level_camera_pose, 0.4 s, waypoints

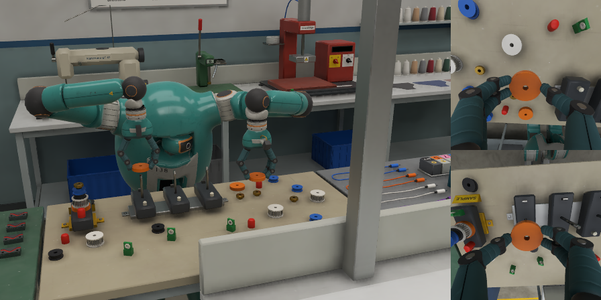R -267 526 1397, 1 100 -1, 96 0 29, 45, tips 0 -31 145, 12 32 146, -12 31 146. L 91 570 1419, 0 100 0, -96 0 -30, 45, tips 0 32 145, 12 -31 146, -12 -31 146. Base. Camera 688, 0 33 95, 100 1 0
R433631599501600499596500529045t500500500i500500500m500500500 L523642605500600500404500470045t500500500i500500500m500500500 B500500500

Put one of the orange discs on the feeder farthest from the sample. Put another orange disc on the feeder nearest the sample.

R433633600500600500596500529030t500516496i500487497m500487497 L484632613500600500404499470031t500484496i500513497m500513497
